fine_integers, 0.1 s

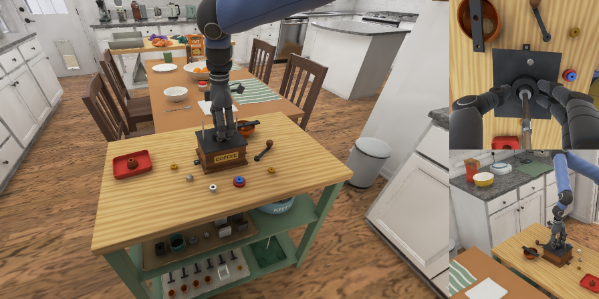R 764 -18 124, -1 0 -100, -96 -29 1, 48, tips 0 -35 176, 15 34 178, -15 35 178. Base. Head -3 38. Camera 143 -7 525, 79 -3 -62, -4 -100 0
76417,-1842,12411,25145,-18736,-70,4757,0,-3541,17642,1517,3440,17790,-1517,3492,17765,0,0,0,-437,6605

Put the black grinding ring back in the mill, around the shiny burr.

76328,-1828,12576,25146,-18735,-71,4849,0,-3641,17642,1517,3640,17790,-1517,3692,17765,0,7,-1,-412,6607
